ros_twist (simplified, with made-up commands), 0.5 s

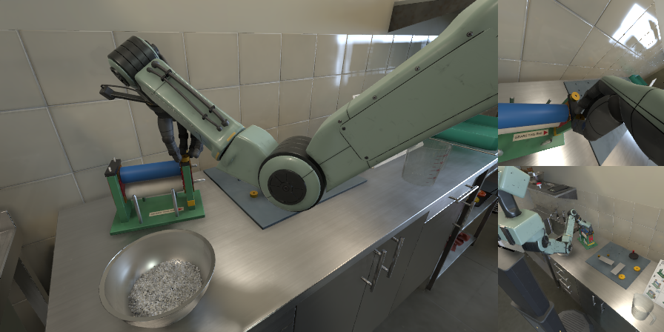R 715 19 193, 0 0 -100, 33 -94 0, 15, tips 21 39 148, 28 71 150, 4 75 150, -16 68 145. Base. Camera 209 378 448, 55 -71 -45, -79 -61 -2

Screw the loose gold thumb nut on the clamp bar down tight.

twist: {linear: {x: -0.001, y: 0.001, z: 0.000}, angular: {x: 0.00, y: 0.00, z: 0.00}}
gripper: {position: 0.025}
thumb: {thumb_x: -0.008, thumb_y: -0.048, thumb_z: 0.012}
index: {index_x: 0.002, index_y: 0.035, index_z: 0.008}
middle: {middle_x: -0.002, middle_y: 0.028, middle_z: 0.006}
ring: {ring_x: 0.000, ring_y: 0.014, ring_z: 0.000}
cmd_vel: {linear: {x: 0.000, y: 0.000}, angular: {z: 0.000}}
